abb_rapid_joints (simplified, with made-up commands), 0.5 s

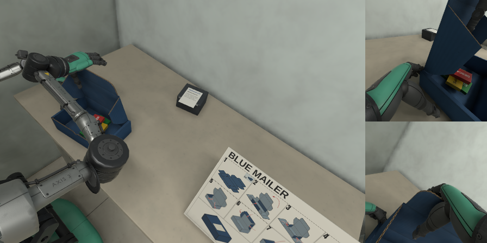R joints 78 6 -76 102 13 -88 72, 513 150 228, 41 8 -91, 89 19 41, 96, tips 15 -12 123, 21 106 124, 4 106 125, -13 107 122, -28 104 102. L joints 5 42 1 104 86 -62 -1, 460 221 53, -16 -65 -74, -96 27 -3, 96, tips 15 13 123, 22 -105 124, 4 -106 125, -13 -106 122, -28 -103 103. Torso joints 240. Base. Camera 209 -495 775, 54 35 -76, 66 -74 13
T_ROB_R: MoveAbsJ [78.1,5.5,-76.4,101.8,13.1,-88.4,71.8], v10, fine, tool0;
T_ROB_R: g_MoveTo 96.0;
T_ROB_R: Set_thumb [14.8,-12.4,122.9];
T_ROB_R: Set_index [21.5,105.6,124.3];
T_ROB_R: Set_middle [4.3,106.1,125.5];
T_ROB_R: Set_ring [-12.7,106.8,121.7];
T_ROB_R: Set_little [-28.5,104.2,102.3];
T_ROB_L: MoveAbsJ [4.8,42.1,0.5,103.6,85.8,-62.0,-0.8], v10, fine, tool0;
T_ROB_L: g_MoveTo 96.0;
T_ROB_L: Set_thumb [14.7,12.6,122.8];
T_ROB_L: Set_index [21.5,-105.4,124.0];
T_ROB_L: Set_middle [4.1,-106.4,125.3];
T_ROB_L: Set_ring [-12.9,-106.4,121.6];
T_ROB_L: Set_little [-27.9,-102.7,103.2];
Set_torso [240.2];
Set_base [0.0,0.0,0.0];

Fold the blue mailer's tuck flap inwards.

T_ROB_R: MoveAbsJ [73.0,9.2,-91.6,109.2,-17.2,-88.3,87.1], v150, fine, tool0;
T_ROB_R: Set_thumb [14.8,-12.7,122.8];
T_ROB_R: Set_index [21.4,105.1,124.5];
T_ROB_R: Set_middle [4.3,106.3,125.5];
T_ROB_R: Set_little [-27.8,103.8,102.9];
T_ROB_L: MoveAbsJ [4.9,42.1,0.5,103.5,85.8,-62.1,-0.8], v10, fine, tool0;
T_ROB_L: Set_thumb [14.8,12.6,123.1];
T_ROB_L: Set_index [20.8,-105.6,124.2];
T_ROB_L: Set_middle [4.1,-106.5,125.2];
T_ROB_L: Set_ring [-12.9,-106.6,121.6];
T_ROB_L: Set_little [-28.2,-104.8,102.6];
Set_base [-0.2,-0.1,0.0];
